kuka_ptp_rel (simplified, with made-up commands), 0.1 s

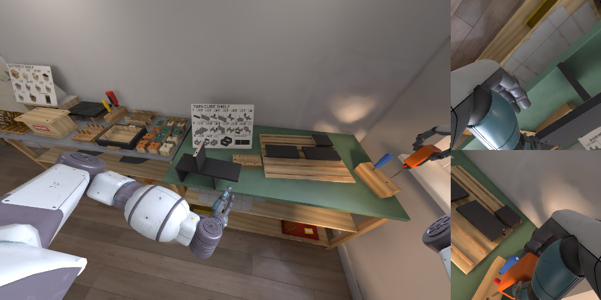R joints 58 39 25 57 37 -95 -54, 712 -750 301, 1 0 -100, 94 33 1, 35, tips 22 29 153, 30 85 154, 6 85 154. L joints 68 43 -116 133 -16 -80 -79, 474 57 126, 97 -25 1, 0 2 100, 50, tips 21 -23 154, 30 -93 154, 6 -94 154. Torso joints 553. Base. Camera 130 13 755, 70 12 -71, 17 -99 0

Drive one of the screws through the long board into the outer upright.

R: PTP_REL {A1 -0.01, A2 -0.02, A3 -0.01, A4 0.05, A5 -0.01, A6 -0.02, A7 0.03}
R: GRIP(20.7)
L: GRIP(50.4)
